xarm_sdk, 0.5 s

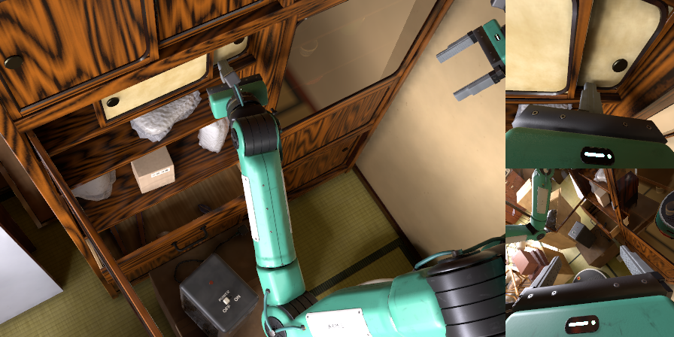R 503 10 638, -3 75 -66, 92 -24 -31, 110. L 671 439 574, 95 1 -31, 3 -100 7, 0. Camera 35 669 1581, 36 -20 -91, -30 -95 9
right.set_servo_cartesian([502.9, 10.5, 637.6, -154.9, -42.9, 57.5])
right.set_gripper_position(850)
left.set_servo_cartesian([671.3, 438.8, 573.6, 167.5, -71.3, 13.5])
left.set_gripper_position(0)

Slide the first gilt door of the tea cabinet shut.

right.set_servo_cartesian([502.1, 10.4, 637.7, -155.0, -43.0, 57.5])
left.set_servo_cartesian([679.0, 441.4, 574.4, 167.5, -71.3, 13.5])
left.set_gripper_position(1)
